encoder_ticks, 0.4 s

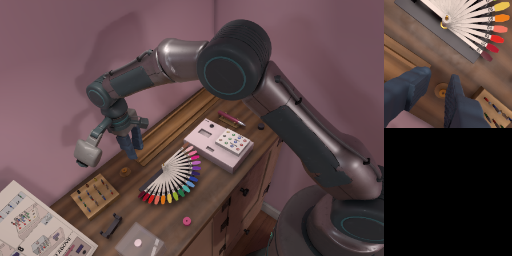R joints -16 43 79 3 64 -7, 624 188 114, -11 2 -99, -36 93 6, 24. Torso joints 217. Camera 112 413 768, 49 -48 -73, -74 -67 -6
1861,2532,2946,2084,2778,1973,24,217

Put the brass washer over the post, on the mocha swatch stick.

1852,2589,2924,2131,2652,2252,24,217
